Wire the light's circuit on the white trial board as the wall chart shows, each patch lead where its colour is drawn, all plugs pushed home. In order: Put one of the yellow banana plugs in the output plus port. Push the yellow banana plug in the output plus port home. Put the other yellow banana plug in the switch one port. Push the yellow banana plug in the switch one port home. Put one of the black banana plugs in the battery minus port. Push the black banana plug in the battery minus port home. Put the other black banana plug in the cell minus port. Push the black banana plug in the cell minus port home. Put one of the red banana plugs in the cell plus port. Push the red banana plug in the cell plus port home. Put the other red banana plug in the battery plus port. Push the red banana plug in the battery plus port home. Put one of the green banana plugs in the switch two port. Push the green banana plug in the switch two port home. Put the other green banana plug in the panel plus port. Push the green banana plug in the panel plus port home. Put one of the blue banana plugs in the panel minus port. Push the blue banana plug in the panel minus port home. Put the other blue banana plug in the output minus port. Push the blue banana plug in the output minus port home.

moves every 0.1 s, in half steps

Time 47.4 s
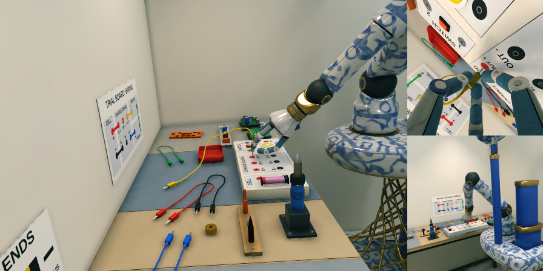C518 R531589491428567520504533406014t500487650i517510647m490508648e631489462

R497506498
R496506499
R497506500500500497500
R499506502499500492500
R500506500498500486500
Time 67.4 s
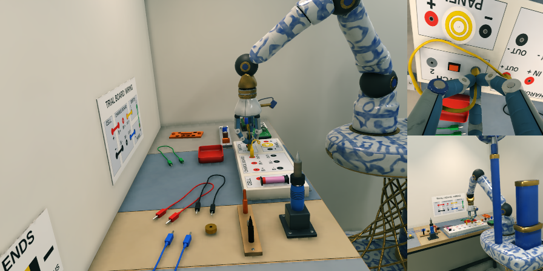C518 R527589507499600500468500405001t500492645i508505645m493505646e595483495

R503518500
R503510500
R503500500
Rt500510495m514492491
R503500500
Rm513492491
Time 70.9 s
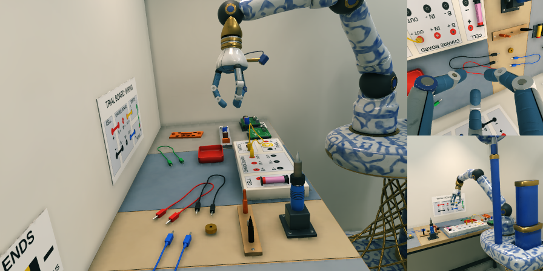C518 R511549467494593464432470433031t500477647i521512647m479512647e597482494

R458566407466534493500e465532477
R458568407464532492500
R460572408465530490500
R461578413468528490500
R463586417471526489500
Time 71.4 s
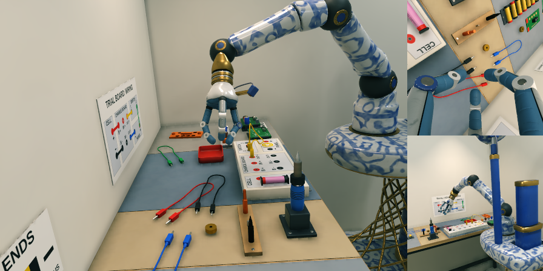C518 R501567443490581442415463463031t500477647i521512647m479512647e586493488

R468596428471524489500
R474604440473522490500e456560483
R481606462480516493500
R489600477488510496500
R494582491494506498500
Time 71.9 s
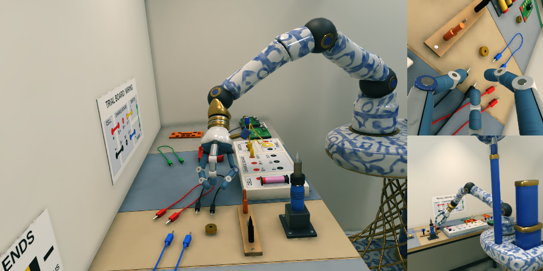C518 R495592431486571431408464481031t500477647i521512647m479512647e576507485

R498560499
R500532500
hold
hold
hold
R498502499t500502499i499499499m502499499
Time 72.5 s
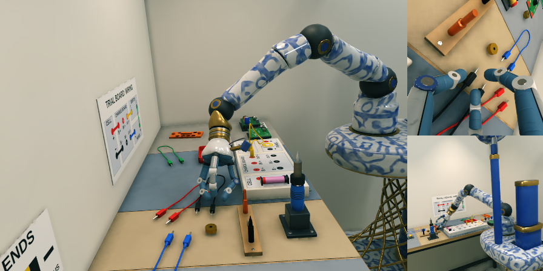C518 R495598431486571431408464482031t500477647i521512647m479512647e573511485

R497504498t500507497i493496497m508495496
R495506497500498500500t500503500i498499500m503498500
R495506494t500503499i496498499m504497499
R493506493499498502500t500509497i489493495m511493495
R493506495t500501500i499499500m501499500
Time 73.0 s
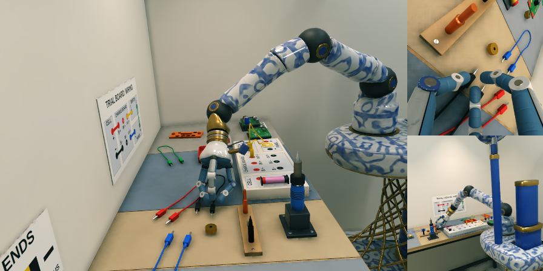C518 R494599430486570430409464481011t500486644i512507643m489506643e572514484

R494508498t500497502i503501502m497502502
R497510498502500501500
R498510499
R500510500t500499500i501501501
R502510501
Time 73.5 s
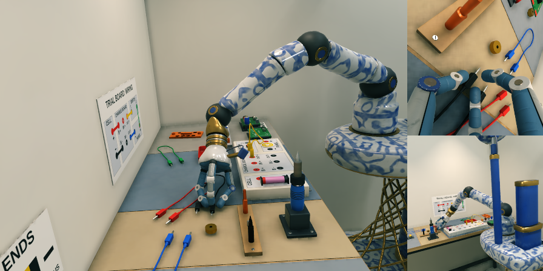C518 R493602430486571431409463481023t500480647i517510647m484510647e571516484

R502512501
R500512500m498500500
R498514499
R500500500
R497498500t500498501
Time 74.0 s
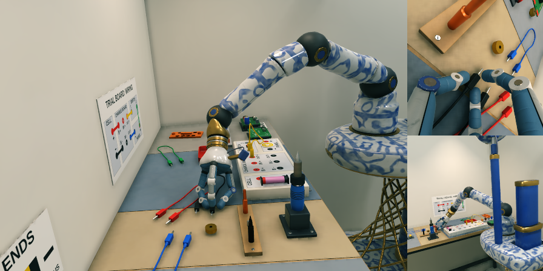C518 R493603430486571431409463481023t500481646i517510647m483510646e571516484

Rt500497501
Rt500498501
Rt500498501
hold
Rt500498500m507496500
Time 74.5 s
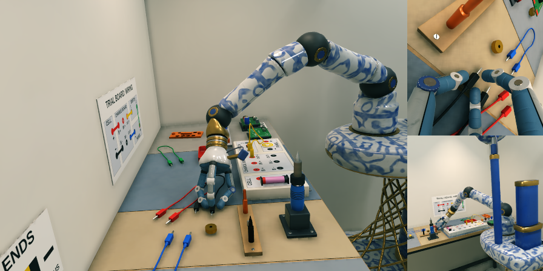C518 R493603430486571431409463481023t500481646i517510647m483510646e571516484

Rt500514500m509495500
Rt500513501
hold
Rm507494498
Rm510489496
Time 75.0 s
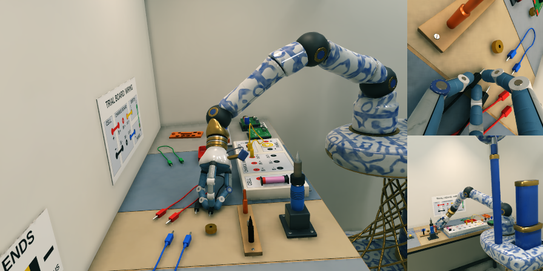C518 R493603430486571431409463481015t500489649i517510647m488510649e571516484

Rm510488495
Rt500505498
Rt500506497
Rt500507497m507490495
hold
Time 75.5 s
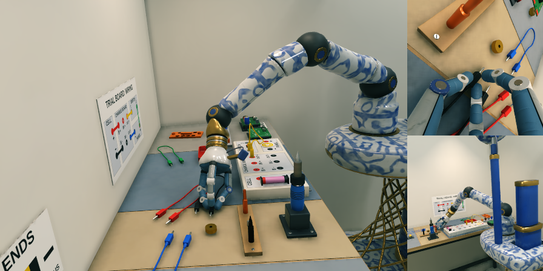C518 R493603430486571431409463481014t500488649i517510647m490509649e571516484

hold
R501474498
R503444500503500502500
R506416502519498511500
R509404504538496519500
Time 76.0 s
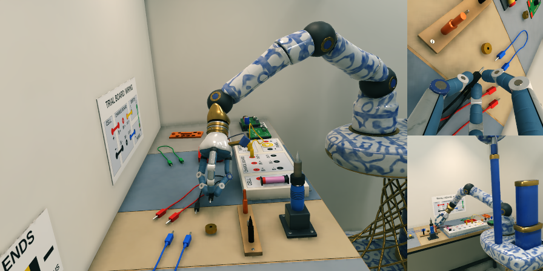C518 R494591430483576437411461477014t500488649i517510647m490509649e575510483

R518404515551492524500
R530420531559492524500e589446448
R546452542564490523500
R561482546567488520500
R571498545569488517500
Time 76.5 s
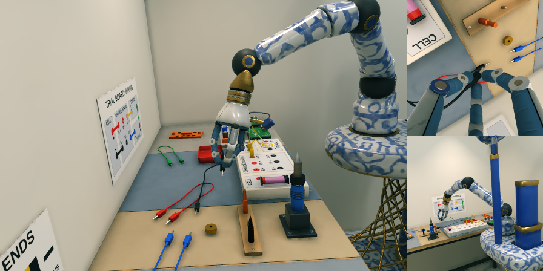C518 R504578441470593480423464448014t500488649i517510647m490509649e597496471

R576502542568488514500
R579504537569488510500
R579504537571488506500e591534427
R579504537572488502500e588546428
R582504536569490500500
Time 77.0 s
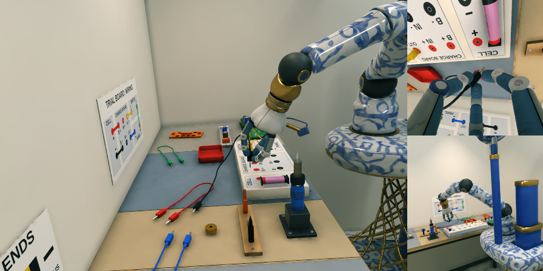C518 R525579452463587532432498427014t500488649i517510647m490509649e621499455

R586508541567492496500
R589510544563494493500
R586510544551498494500
R576512542535500495500
R546526528e538524488
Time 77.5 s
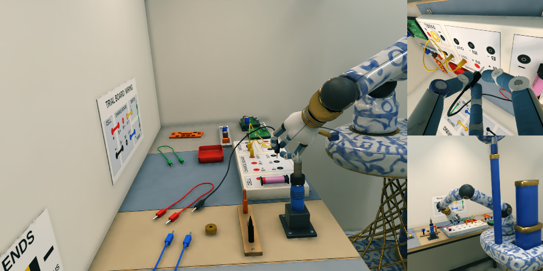C518 R545581463464568563436531430014t500488649i517510647m490509649e639508447

R517536510
R502526501503500500500
hold
hold
hold
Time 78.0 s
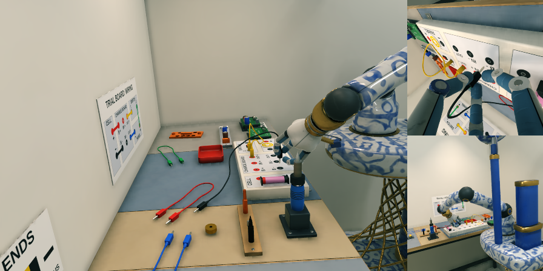C518 R546585464464567564436532431014t500488649i517510647m490509649e641512445

hold
R500500500
hold
hold
R500502500
R504504498
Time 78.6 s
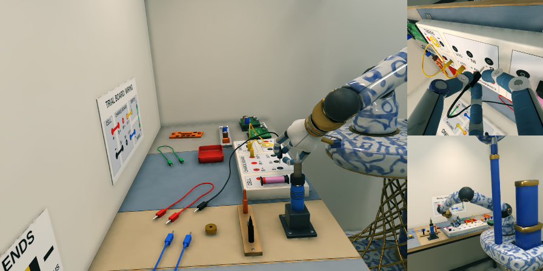C518 R546586464464567564436532431014t500488649i517510647m490509649e641512445

R505506496499500502500
R505506496
R504506498
R504506498499500502500
R503506500
